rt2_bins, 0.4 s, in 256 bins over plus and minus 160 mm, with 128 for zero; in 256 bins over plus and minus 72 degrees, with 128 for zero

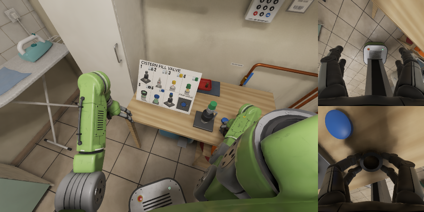R 303 -549 20, 0 0 -100, -87 -50 0, 45, tips 19 -30 146, 18 31 146, -18 32 147, -18 -32 146. L 450 89 266, 0 0 -100, 0 -100 0, 126, tips 18 74 147, 18 -74 147, -18 -74 147, -18 74 147. Base. Camera 101 -23 836, 54 -16 -82, -29 -96 0

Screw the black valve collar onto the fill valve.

0 128 128 126 128 128 128 205 128 142 123 128 108 121 128 108 120 128 148 120 128 128 128 128 128 128 0 128 128 128 128 128 128 128 128 128 128 128 128 128 128 128
